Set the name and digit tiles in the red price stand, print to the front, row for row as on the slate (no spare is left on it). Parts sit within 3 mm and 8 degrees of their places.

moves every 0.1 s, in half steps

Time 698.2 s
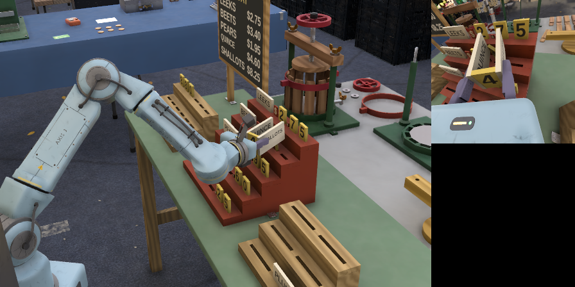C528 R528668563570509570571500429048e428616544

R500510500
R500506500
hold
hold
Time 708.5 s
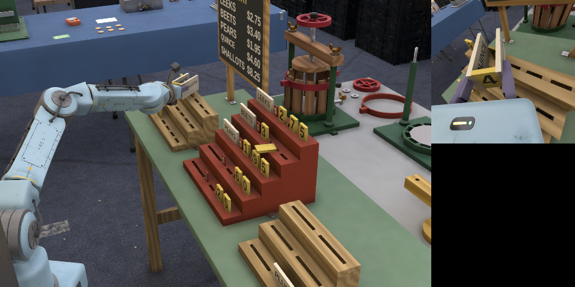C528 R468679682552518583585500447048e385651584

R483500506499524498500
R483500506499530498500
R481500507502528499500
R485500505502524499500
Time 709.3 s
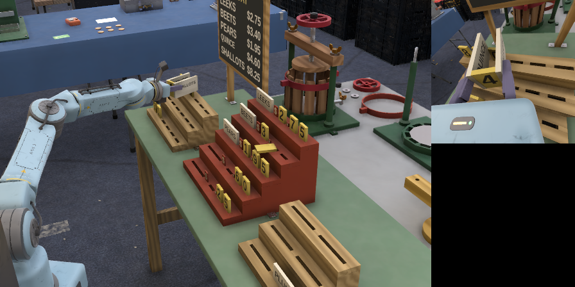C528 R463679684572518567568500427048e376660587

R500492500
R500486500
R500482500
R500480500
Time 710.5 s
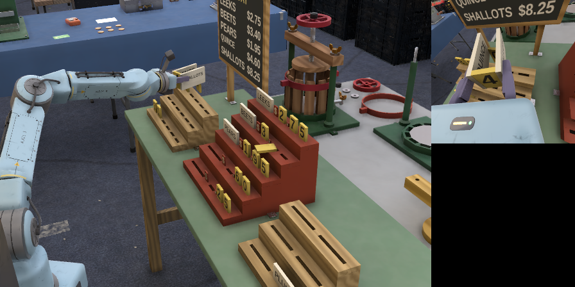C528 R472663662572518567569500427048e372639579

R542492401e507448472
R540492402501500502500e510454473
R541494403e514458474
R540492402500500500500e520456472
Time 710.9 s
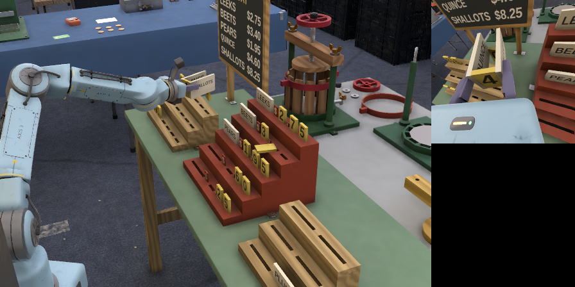C528 R481661641571518568569500427048e374628573

R540492402
R539492404
R541492403
R539492404
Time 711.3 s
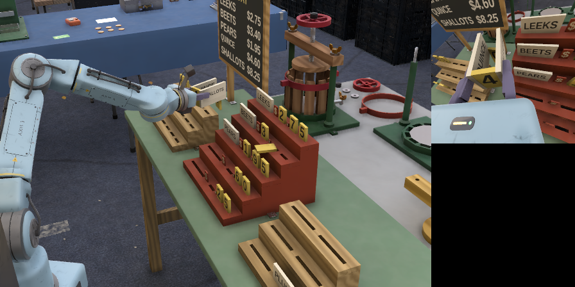C528 R490659619571518568569500428048e380619566

R540492402500498500500
R541492403
R541492403
R539492404
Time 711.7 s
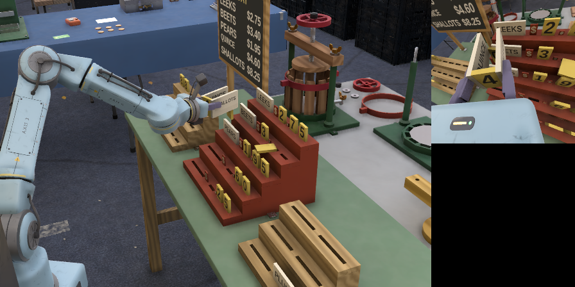C528 R498658598571518569570500428048e390611558

R539492404
R538492402
R539492404
R540492402
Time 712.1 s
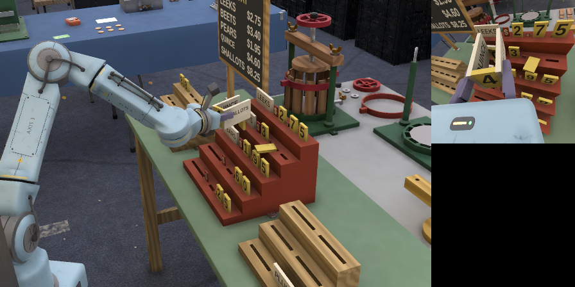C528 R507656577571518568570500428048e401606549

R541492403500498500500
R547494408
R557498415
R572502433
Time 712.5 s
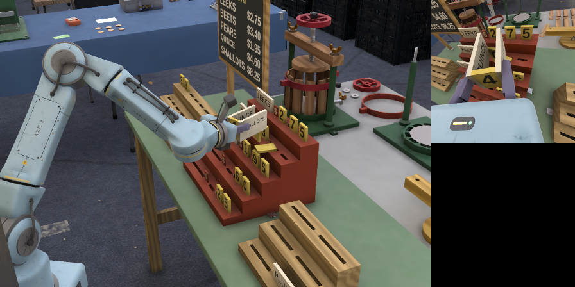C528 R516655559570518569570500429048e414605541

R582510451
R573522477
R550528498
R525524504
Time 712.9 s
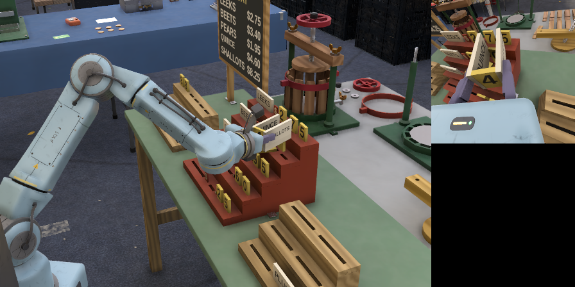C528 R532659551570518569570500429048e428612539

R509516501
hold
hold
hold
hold
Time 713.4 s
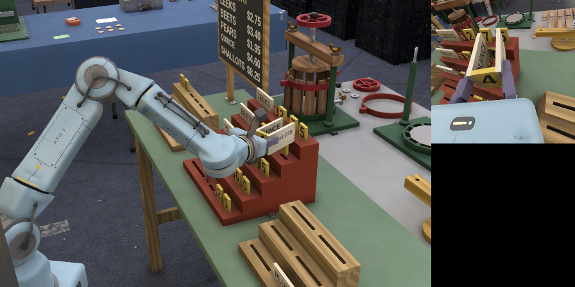C528 R534661551570518569570500429048e430613540

hold
R500500500
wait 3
R501502502500498500500
R503508501
R503510501499498503500
R503510501499496503500
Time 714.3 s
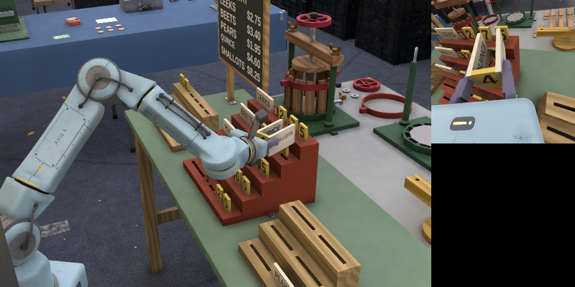C528 R534663551569519570571500430048e431614540

R503512501
R503514501
R501512502
R500510500
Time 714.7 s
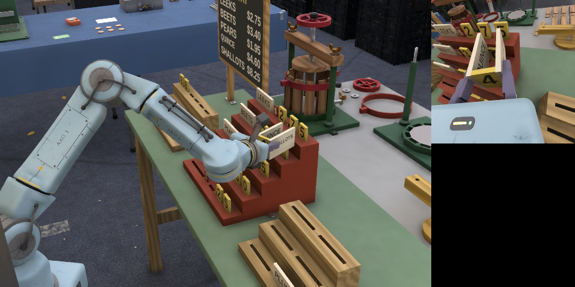C528 R534665551568519571572500431048e433615540

R498512501
R498510501
R500508500
R500506500
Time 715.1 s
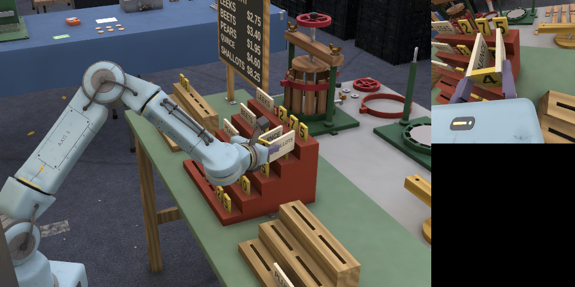C528 R534667551568519571572500431048e433616540

hold
hold
R500498500500498500500
R504498499500492500500
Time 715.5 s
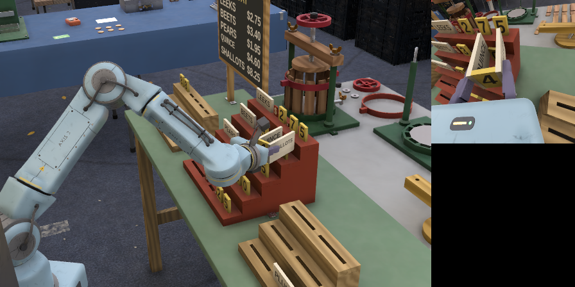C528 R534668551567520571573500431048e434617540

R509498497500486500500
R516500497500476500500
R518500496500470500500
R515500495500474500500
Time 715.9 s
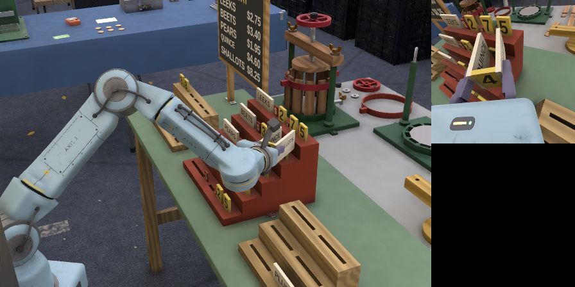C528 R538668550553520582584500446048e441619534

R509500497500482500500
R506500498500490500500
hold
hold
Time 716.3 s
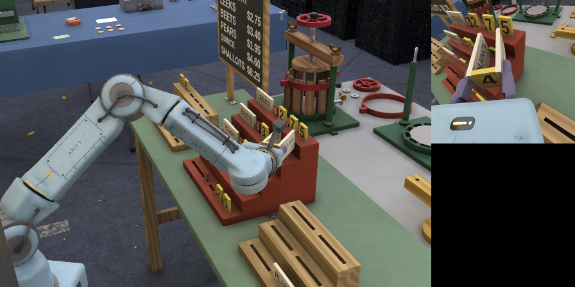C528 R539668550548520586587500451048e445620530

hold
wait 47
R496500495
R494498489
R494498487
